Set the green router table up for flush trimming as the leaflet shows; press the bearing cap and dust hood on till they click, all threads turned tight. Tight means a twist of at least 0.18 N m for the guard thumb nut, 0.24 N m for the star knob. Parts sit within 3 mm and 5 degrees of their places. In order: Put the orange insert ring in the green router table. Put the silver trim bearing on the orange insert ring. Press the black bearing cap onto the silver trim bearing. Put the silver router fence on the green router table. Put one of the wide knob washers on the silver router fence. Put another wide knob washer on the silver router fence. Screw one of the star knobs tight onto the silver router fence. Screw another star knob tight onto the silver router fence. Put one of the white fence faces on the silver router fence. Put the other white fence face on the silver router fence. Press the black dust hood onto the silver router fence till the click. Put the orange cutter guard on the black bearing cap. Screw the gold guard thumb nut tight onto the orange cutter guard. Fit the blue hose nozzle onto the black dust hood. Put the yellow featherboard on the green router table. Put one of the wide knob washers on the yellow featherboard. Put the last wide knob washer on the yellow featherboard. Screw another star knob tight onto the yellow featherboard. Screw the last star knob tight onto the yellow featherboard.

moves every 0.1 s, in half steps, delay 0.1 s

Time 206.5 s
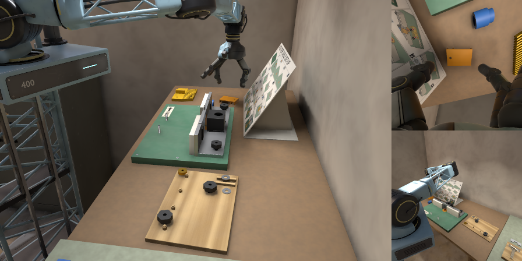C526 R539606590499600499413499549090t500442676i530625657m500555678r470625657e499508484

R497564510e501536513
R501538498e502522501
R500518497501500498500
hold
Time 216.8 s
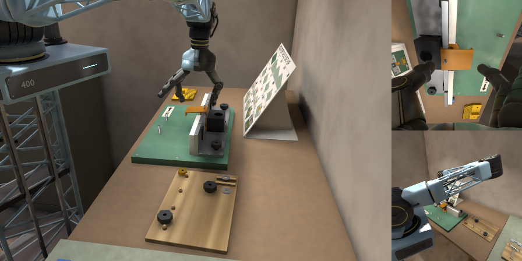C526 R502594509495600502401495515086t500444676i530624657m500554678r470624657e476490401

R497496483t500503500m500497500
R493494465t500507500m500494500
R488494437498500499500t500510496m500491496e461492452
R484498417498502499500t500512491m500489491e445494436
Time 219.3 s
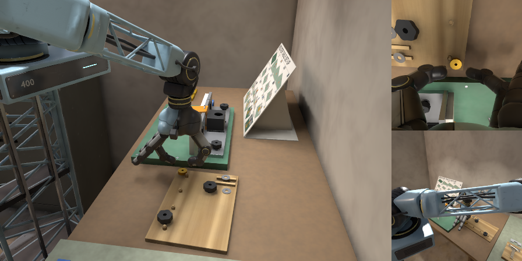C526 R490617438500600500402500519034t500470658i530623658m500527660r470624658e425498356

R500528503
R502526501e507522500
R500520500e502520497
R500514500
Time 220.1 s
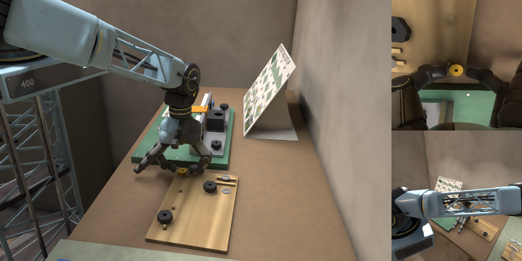C526 R491624439500600499402500519034t500470658i530623658m500527660r470624658e428503357

Rt500501500m500498500r500501499
R500500500t500504500m500495500
hold
Rt500505500m500495500
Rm500495500
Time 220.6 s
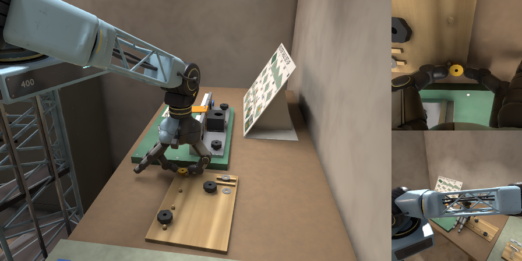C526 R491624439500600499402500519027t500473658i530623658m500523660r470623658e428503357

Rt500503500m500495500
Rt500503500m500495500
Rt500500499m500499499
Rt500501498i500499501m500496497r500499500
Rt500503497i500495504m500493496r500495504
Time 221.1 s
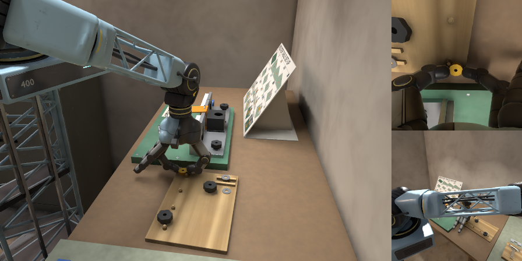C526 R491624439500600499402500519021t500475659i530623658m500520661r470623658e428503357

Ri500491508r500492507
Rt500505499i500491507m500493498r500493506
Rt500504499i500492506m500494498r500495504
R500496500t500505499i500492506m500493498r500495503
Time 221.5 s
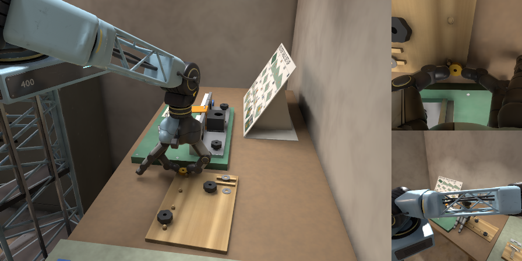C526 R491624439500600499402500519020t500475657i530616664m500518659r470614666e428503357

R500492500i500492505r500497502
R500486500t500505498m500492497r500498501
R500480500i500497502r500495503
R500466500t500506497i500495503e488480499
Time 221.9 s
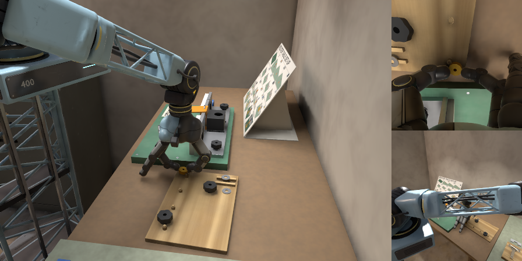C526 R491622439500600499402500519019t500476658i530606671m500518660r470609669e428502357

R499452504r500495503e487470501
R502428514500498500500i500497501r500496502e491456506
R507412527i500499500r500496502e501444513
R513412547500496500500i500498501e518446523
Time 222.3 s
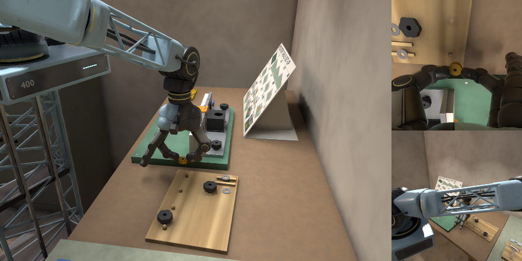C526 R491612440500600500402501519019t500476658i530602674m500518660r470604673e425495357

R517420566502494501500i500496502r500497501e540456534
R523438585502492501500e561470539
R524454596500492500500r500497501e578482546
R527472603500492500500i500497501r500496502e587492553
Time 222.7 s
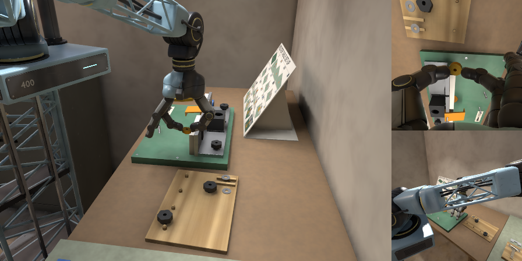C526 R494595453501600500401501515019t500476658i530599675m500518660r470599674e433485364

R528484604502490501500e592500561
R527494606502490501500e592506564
R527498606500490500500t500504498i500498501m500495498e591510568
R529500607501490498500t500503498i500502499m500497499r500503498e588512576
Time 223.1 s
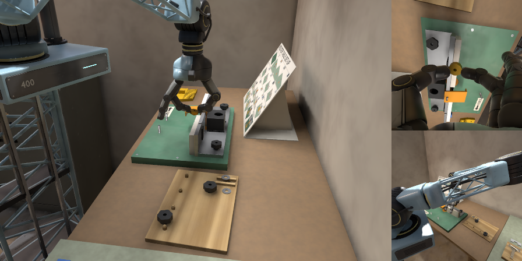C526 R499591475500600500400500508019t500476658i530596676m500518660r470596676e452485377

R529502607503492500500i500506497r500507496e581514576
R526504605503492500500i500508496r500508496e577516578
R525508599501492498500t500504498m500496498e571518576
R520514576501492498500t500503498i500504498m500496499e553518560
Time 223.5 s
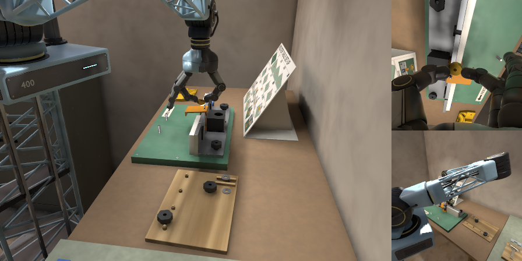C526 R505592498500600500400500502019t500476658i530600674m500518660r470601673e469487394

R513520551t500504498i500501499e535518540
R506514522i500498501m500495498r500498501
Rt500505498i500495502m500494498r500495502
Rt500504498i500494503r500495503
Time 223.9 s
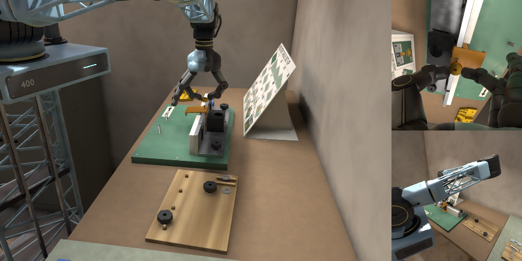C526 R508595510500600500400500498019t500476658i530603672m500518660r470604672e478490404

R498498499t500503499i500498501m500497499r500498501
Ri500504498r500503499
Rt500503498i500506497r500505497
Ri500506497r500506497
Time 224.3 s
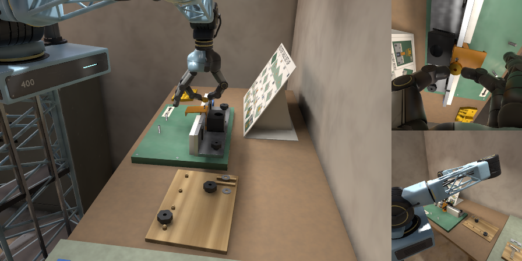C526 R508595510500600500400500498019t500476658i530599674m500518660r470600674e478491404

hold
Ri500503498r500503498
hold
hold
R500500497500500497500
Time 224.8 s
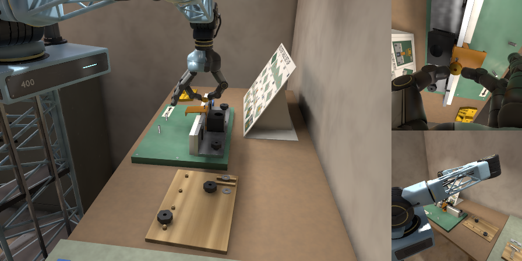C526 R508595510500600501400500498019t500476658i530606670m500518660r470606671e478490403

R499502494500500490500
R496504492501500486500
R497506490501500486500
R497508493501498488500
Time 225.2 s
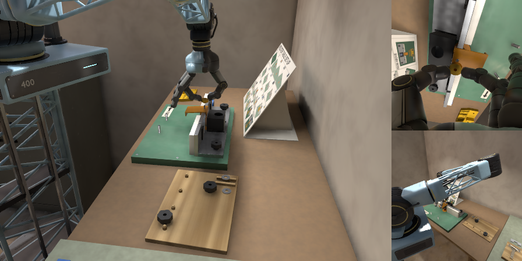C526 R508595509506600501400506499019t500476658i530606670m500518660r470607670e476489402

R498510496
R498510499
R500510500
R500510500
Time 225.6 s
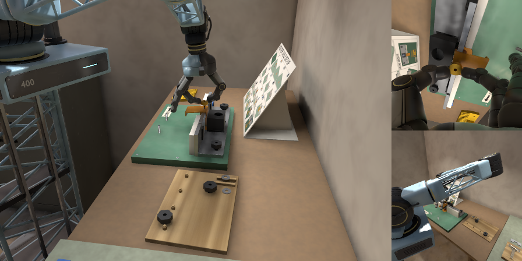C526 R508598508511599501401511498019t500476658i530607670m500518660r470607670e476488401

R500510500e503512500
R500510500e503512500
Re501506498
hold
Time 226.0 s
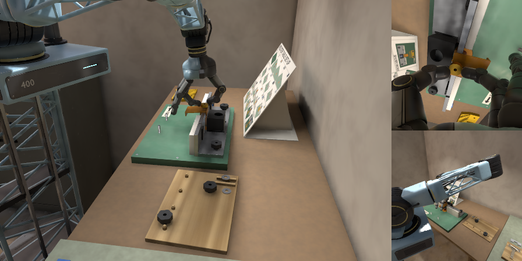C526 R508600508511599501401511498019t500476658i530607670m500518660r470607670e476490401

Rm500496498
hold
Rt500502499m500497499
Rt500501500m500499500
Rt500499500m500501500
hold
Rt500498500m500501500
Rm500502500
Rt500496500m500504500
Rt500496500i500507496m500507500r500507496
Rt500497500i500512492r500512492
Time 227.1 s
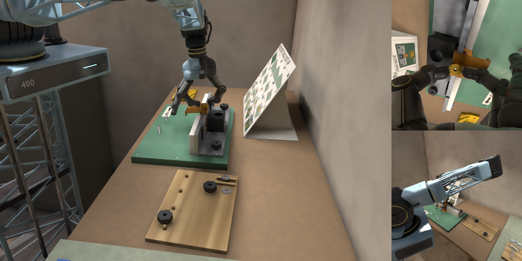C526 R508600508511599501401511498024t500474658i530607670m500521660r470607670e476491401

Rt500499500i500513491m500503500r500514490
Ri500511492r500510492
Ri500507494r500507494
R498502499499500502500i500504496
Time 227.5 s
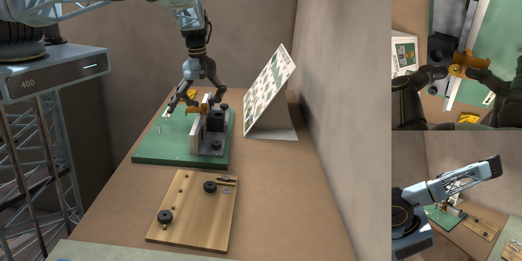C526 R508600508511599501401511498032t500471658i530620661m500526660r470620661e476491401

R492510497498500513500i500502498r500503498
R486514492498500523500
R484510474
R489508460500500507500t500502501i500501500e481510469
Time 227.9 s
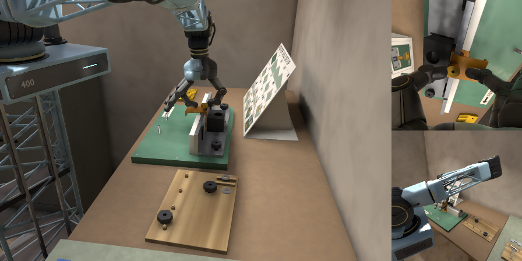C526 R506601507503600500400503498033t500470657i530624657m500526660r470625657e477492402

R519504470t500504500r500502498e490512480
R548500495e506512505
R536500526t500501500e520506524
R506500546e528504537
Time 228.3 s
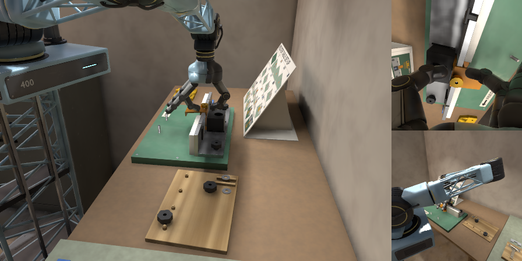C526 R510602502500600500400500498031t500472658i530624658m500526660r470623659e476494399

R500498554i500502498e530502544
R503500554e528504543
R475500531m500494498e512498521
R449498503m500497499e495492496
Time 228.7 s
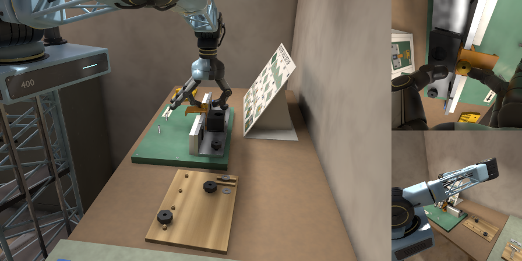C526 R511602512500600500400500497033t500472658i530623659m500528661r470623659e481495407

R461498475i500503497e481492474
R493500455m500501500e474494461
R499502443e468496455
R496502443t500503499e469498458
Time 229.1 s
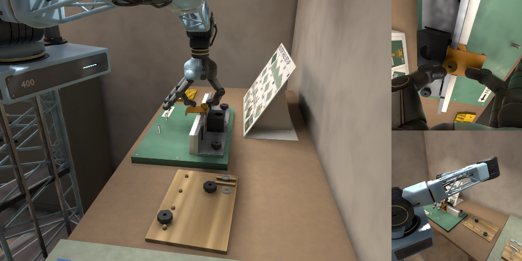C526 R506602509501600500400501497033t500469659i530622659m500525660r470623659e479493404

R522500466t500506498e485504477
R549500493t500505498e505508504
R537502524t500502499e522506528
R506500543e528504540
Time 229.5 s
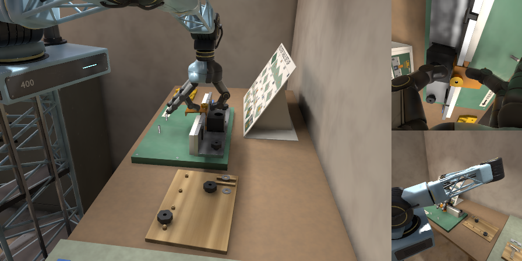C526 R510602502500600500400500498031t500472658i530622659m500526660r470623659e475494399

R499498556t500499500e530504544
R502500556m500495499e528504543
R475500531m500494498e512498521
R449498503e495492494
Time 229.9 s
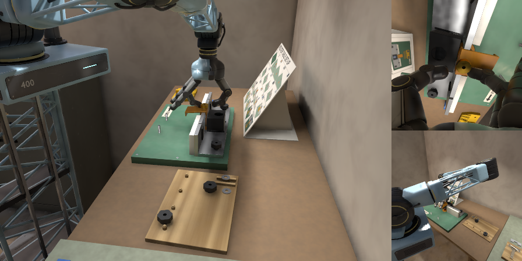C526 R511602512500600500400500497033t500472658i530622659m500528661r470623659e481495407

R461498475m500499500e481492474
R493500455e474496461
R501502444m500501501e468496455
R496502443t500504499e469496458
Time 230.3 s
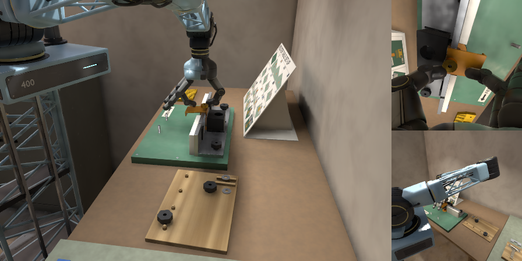C526 R505602510501600500400501497034t500469658i530622659m500525660r470623659e479493404

R520500465e485502479
R549500493t500505499e505508504
R537502524t500502500e521508525
R507500545t500500501e528506537
